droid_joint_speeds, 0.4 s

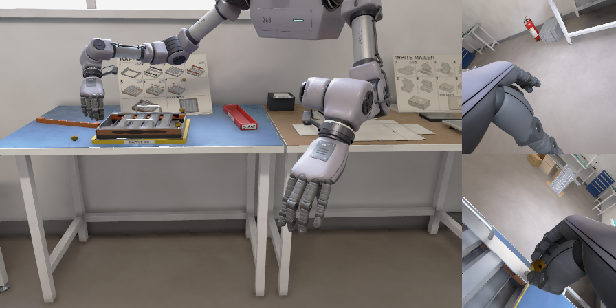R joints 16 48 77 80 -82 -67, 475 -510 880, 0 0 -100, 54 84 0, 17, tips 15 30 124, 22 61 125, 5 64 126, -12 57 121, -30 58 109. L joints 22 22 84 23 -70 -2, 594 424 885, 0 0 -100, -100 0 0, 96, tips 15 12 123, 26 -105 124, 5 -106 125, -16 -106 122, -40 -102 103. Torso joints 480. Base. Camera 1154 740 1225, -70 -63 -34, -67 74 1

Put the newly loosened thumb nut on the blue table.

[-0.80, 0.35, 0.98, -0.12, 0.84, 1.24, 0.98, 0.001, 0.009, -0.001, -0.001, -0.005, 0.000, 0.000, 0.000, 0.000, 0.000, 0.000, 0.000, 0.000, 0.000, 0.000, 0.01, 0.00, -0.01, 0.00, 0.00, 0.00, 0.00, 0.000, 0.000, 0.000, 0.000, 0.000, 0.000, 0.000, 0.000, 0.000, 0.000, 0.000, 0.000, 0.000, 0.000, 0.000, 0.000, 0.000, 0.000, 0.000]
